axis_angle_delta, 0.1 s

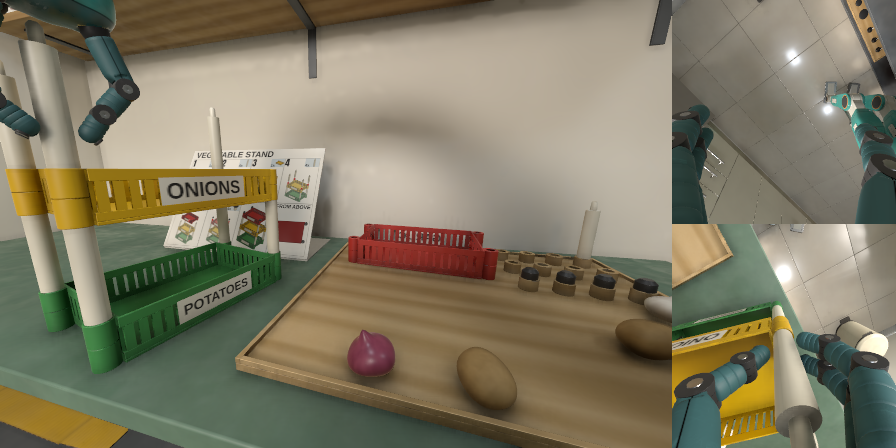R 526 4 1110, -2 8 -100, -25 97 8, 23, tips 0 -21 145, 12 19 146, -12 19 146. L 235 522 1116, 0 0 -100, 0 -100 0, 126, tips 0 75 145, 12 -74 147, -12 -74 147. Base. Head -36 12. Camera 183 -55 1069, 79 -57 -21, -59 -81 0

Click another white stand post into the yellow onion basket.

right position: -0.1 -0.3 5.2; rotation: 0.81 -0.59 0.00 3.0; gripper: 3.6; thumb: 0.0 -0.6 0.0; index: 0.0 0.7 0.0; middle: 0.0 0.7 0.0
left position: 0.0 0.0 0.0; rotation: 0.00 -0.98 0.20 0.1
base: 0.0 0.0 0.0
